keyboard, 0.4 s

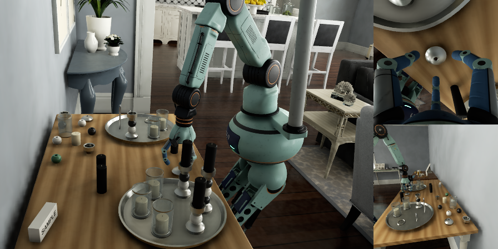R 30 598 1063, 0 100 1, -66 0 75, 73, tips 0 -45 146, 39 22 146, -38 23 146. Base. Camera 650, 4 39 92, 100 -9 0

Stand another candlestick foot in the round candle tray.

> f3
